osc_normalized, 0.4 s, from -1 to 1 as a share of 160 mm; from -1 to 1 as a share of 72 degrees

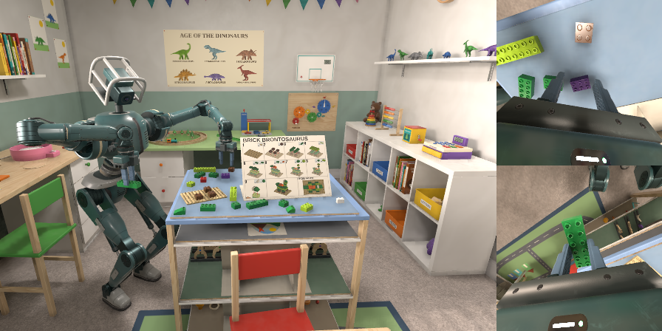R 326 -247 131, 0 -2 -100, -21 98 -2, 30. L 484 295 84, 0 0 -100, 100 4 0, 54. Base. Camera 1307 -1079 584, -43 85 -31, 89 45 0

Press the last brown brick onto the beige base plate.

[0.000, 0.000, 0.000, 0.000, 0.000, 0.000, 0.99, -0.065, 0.396, -0.066, 0.001, -0.002, 0.129, 0.01, 0.000, 0.000, 0.000]
